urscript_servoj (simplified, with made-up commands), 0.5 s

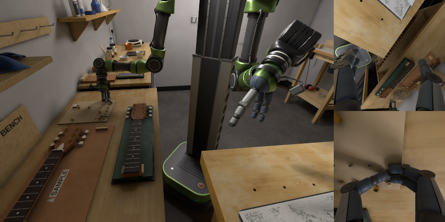R joints 58 5 89 41 -100 84, 357 -518 8, 2 1 -100, -73 -69 -3, 2, tips 0 -12 129, 12 8 131, -12 7 130. L joints 32 -3 141 40 -92 149, 441 323 273, 27 -9 -96, 91 -31 29, 126, tips 0 75 145, 12 -74 147, -12 -74 147. Torso joints 756. Base. Camera 880 360 557, -67 -49 -56, -58 81 -2
right: servoj([1.0098, 0.0829, 1.5482, 0.7223, -1.7420, 1.4597])
right: rq_move(250)
right: set_thumb([0.000, -0.012, 0.129])
right: set_index([0.012, 0.008, 0.131])
right: set_middle([-0.012, 0.007, 0.130])
left: servoj([0.5551, -0.0600, 2.4566, 0.7036, -1.6116, 2.5925])
left: rq_move(0)
left: set_thumb([0.000, 0.075, 0.145])
left: set_index([0.012, -0.074, 0.147])
left: set_middle([-0.012, -0.074, 0.147])
set_torso([0.756])
set_base([0.000, 0.000, 0.0000])

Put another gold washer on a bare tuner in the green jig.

right: servoj([1.0045, 0.0763, 1.7378, 0.7593, -1.8804, 1.5868])
right: rq_move(255)
right: set_thumb([0.000, -0.010, 0.129])
right: set_index([0.012, 0.007, 0.130])
set_base([0.000, 0.000, -0.0002])
